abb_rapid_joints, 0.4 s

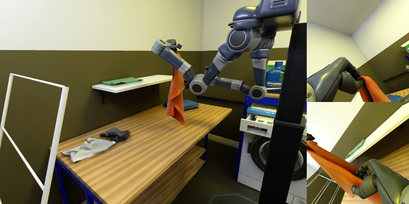R joints 43 0 -45 96 77 -46 10, 492 -3 1153, 10 99 -10, 99 -11 -1, 32, tips 15 24 124, 21 70 126, 4 70 125, -13 71 122, -28 73 109. L joints -10 48 28 88 73 -98 -50, 529 45 1371, 21 -79 -57, -16 55 -82, 1, tips 16 -32 124, 20 -48 125, 5 -48 126, -13 -47 121, -28 -49 109. Torso joints 790. Base. Camera -107 998 1354, 64 -72 -28, -75 -66 -3
T_ROB_R: MoveAbsJ [42.9,-0.4,-45.3,96.3,76.8,-45.6,9.9], vmax, fine, tool0;
T_ROB_R: g_MoveTo 31.6;
T_ROB_R: Set_thumb [14.7,23.6,124.3];
T_ROB_R: Set_index [20.7,70.3,125.6];
T_ROB_R: Set_middle [4.0,70.1,125.0];
T_ROB_R: Set_ring [-12.7,70.5,121.8];
T_ROB_R: Set_little [-27.8,73.1,109.0];
T_ROB_L: MoveAbsJ [-9.6,47.6,27.8,88.1,73.0,-97.9,-49.8], vmax, fine, tool0;
T_ROB_L: g_MoveTo 1.1;
T_ROB_L: Set_thumb [15.7,-31.9,124.3];
T_ROB_L: Set_index [20.3,-48.4,125.0];
T_ROB_L: Set_middle [4.5,-47.7,126.1];
T_ROB_L: Set_ring [-12.9,-47.1,121.2];
T_ROB_L: Set_little [-28.0,-48.8,109.3];
Set_torso [790.1];
Set_base [0.0,0.0,0.0];

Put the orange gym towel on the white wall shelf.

T_ROB_R: g_MoveTo 15.3;
T_ROB_R: Set_thumb [14.9,31.6,124.3];
T_ROB_R: Set_index [20.7,59.3,125.7];
T_ROB_R: Set_middle [4.1,62.7,125.0];
T_ROB_R: Set_ring [-12.7,59.5,121.9];
T_ROB_R: Set_little [-27.9,63.9,109.0];
T_ROB_L: g_MoveTo 0.0;
T_ROB_L: Set_thumb [18.1,-61.7,112.0];
T_ROB_L: Set_index [19.2,-31.8,117.4];
T_ROB_L: Set_middle [5.1,-39.4,120.9];
T_ROB_L: Set_ring [-12.9,-46.9,121.1];
T_ROB_L: Set_little [-27.9,-48.7,109.3];
